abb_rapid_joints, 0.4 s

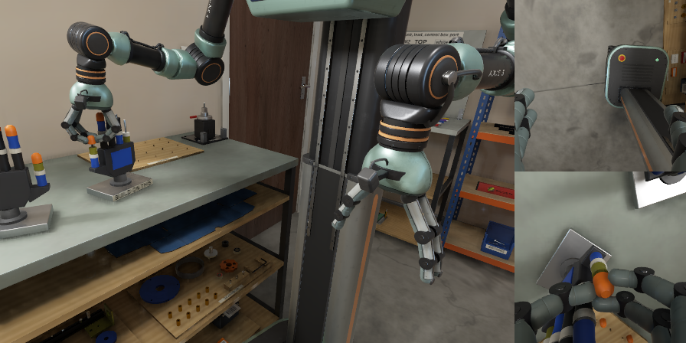R joints -8 31 115 23 -100 39, 386 -382 1002, 8 -14 -99, 88 -45 13, 2, tips 0 -12 129, 12 15 132, -12 0 129. L joints -52 15 141 9 -88 102, 151 262 973, 0 0 -100, 0 -100 0, 126, tips 0 75 145, 12 -74 147, -12 -74 147. Torso joints 913. Base. Camera 542 446 1226, -60 -72 -36, -78 63 4
T_ROB_R: MoveAbsJ [-8.4,31.4,115.1,23.0,-100.5,38.5], vmax, fine, tool0;
T_ROB_R: g_MoveTo 2.3;
T_ROB_R: Set_thumb [0.0,-12.0,129.2];
T_ROB_R: Set_index [11.5,15.1,132.1];
T_ROB_R: Set_middle [-11.5,-0.4,128.7];
T_ROB_L: MoveAbsJ [-52.5,15.0,141.1,9.0,-87.8,101.6], vmax, fine, tool0;
T_ROB_L: g_MoveTo 126.1;
T_ROB_L: Set_thumb [0.0,75.1,145.4];
T_ROB_L: Set_index [11.5,-74.1,146.5];
T_ROB_L: Set_middle [-11.5,-74.1,146.5];
Set_torso [912.8];
Set_base [0.0,0.0,0.0];

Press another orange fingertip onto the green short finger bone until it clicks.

T_ROB_R: MoveAbsJ [-8.5,30.5,113.5,22.1,-99.3,37.5], vmax, fine, tool0;
T_ROB_R: g_MoveTo 0.0;
T_ROB_R: Set_thumb [0.0,1.5,119.1];
T_ROB_R: Set_index [11.5,-6.3,115.9];
T_ROB_R: Set_middle [-11.5,5.1,133.5];
T_ROB_L: MoveAbsJ [-52.2,14.6,141.1,8.8,-88.2,101.3], vmax, fine, tool0;
Set_base [-0.1,0.0,0.0];
